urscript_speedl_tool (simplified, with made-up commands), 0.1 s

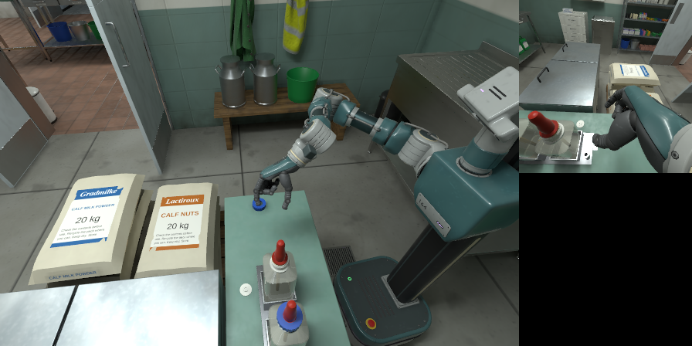R 21 581 455, -9 85 -51, -98 1 19, 40, tips 15 9 124, 15 84 125, 6 44 74, -10 41 66, -21 39 60. Camera 890, -2 71 70, 100 2 0

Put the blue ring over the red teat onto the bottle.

speedl(in_tool([-0.218, 0.065, 0.032, -0.07, -0.34, 0.17]), a=5)
rq_move(150)
set_thumb([0.000, 0.000, 0.000])
set_index([0.000, 0.000, 0.000])
set_middle([0.000, 0.000, 0.000])
set_ring([0.000, 0.000, 0.000])
set_little([0.000, 0.000, 0.000])
